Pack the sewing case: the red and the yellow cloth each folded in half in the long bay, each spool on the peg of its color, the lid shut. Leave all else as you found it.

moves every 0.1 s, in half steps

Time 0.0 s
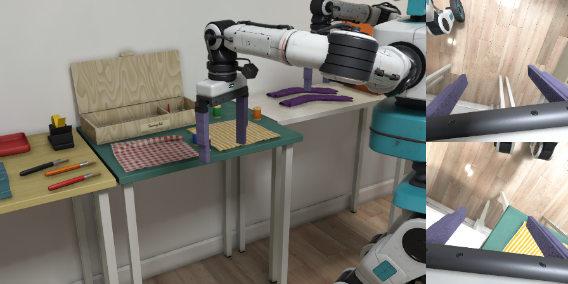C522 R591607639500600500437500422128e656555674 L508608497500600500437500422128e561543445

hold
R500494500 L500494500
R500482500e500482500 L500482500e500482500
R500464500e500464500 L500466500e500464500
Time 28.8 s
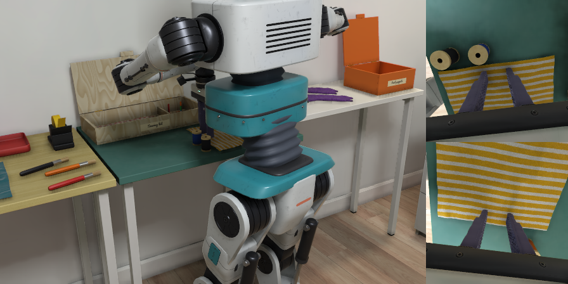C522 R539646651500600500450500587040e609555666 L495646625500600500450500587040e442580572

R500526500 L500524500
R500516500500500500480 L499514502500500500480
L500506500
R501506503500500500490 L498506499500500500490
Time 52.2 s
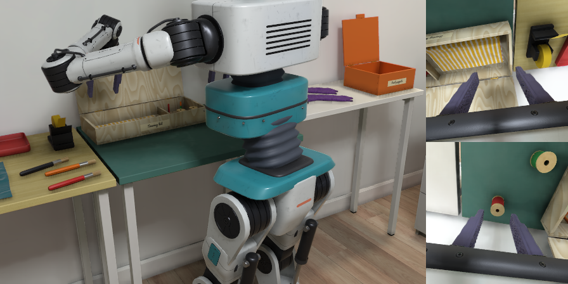C522 R504632719486597522415500448056e580552674 L407606627474587543415500448078e410566527

hold
R500504500
R500514500
R500528500
R500534500
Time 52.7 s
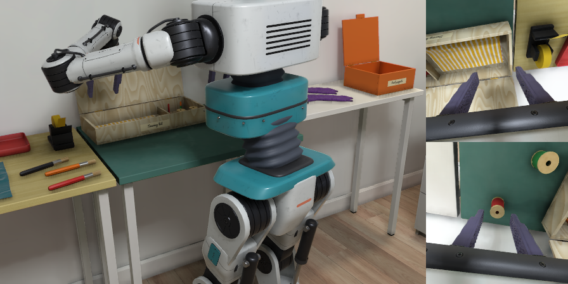C522 R504635719486597522415500448056e579554674 L407606627474587543415500448078e410566527

R501534498500500500469
R498520499
hold
hold
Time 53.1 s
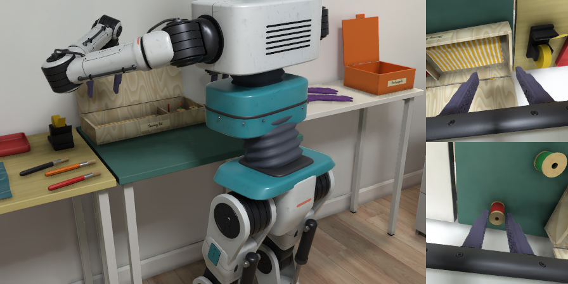C522 R504639719487597522415500448036e579555673 L407606627474587543415500448078e410566527

hold
hold
R500498500
R500486500500500500490
R498470499
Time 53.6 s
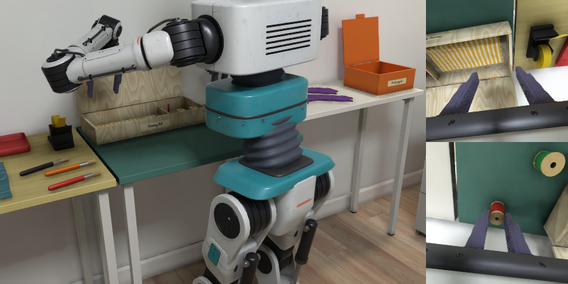C522 R504637719486597522415500448031e579555674 L407606627474587543415500448078e410566527

R496444495
R491424492
R477422487
R462436478
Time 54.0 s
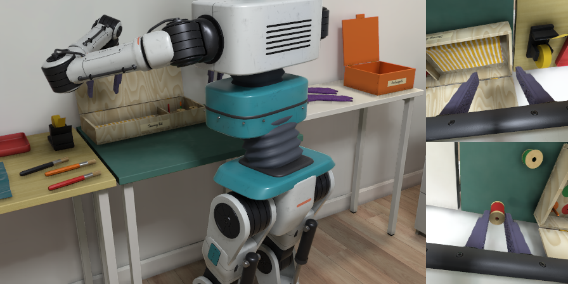C522 R500622717486597522415500448031e579550674 L407606627474587543415500448078e410566527

R437462462
R412486448
R398500440
R393504437
